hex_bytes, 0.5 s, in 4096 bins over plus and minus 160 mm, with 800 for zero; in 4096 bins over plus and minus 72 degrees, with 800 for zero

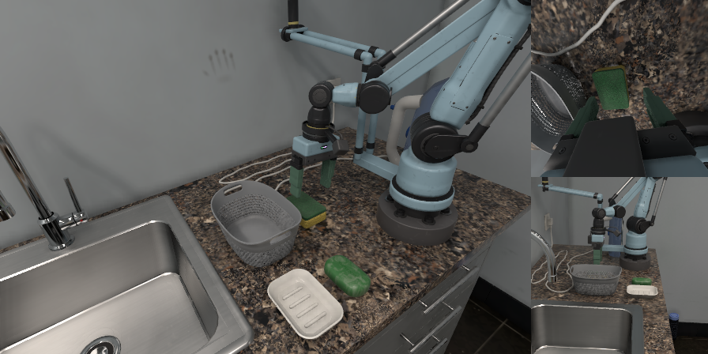R 80 387 582, -10 99 -6, 84 12 54, 82. Camera 461, -4 52 85, 100 7 0

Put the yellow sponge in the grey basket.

7F878995480080080020B
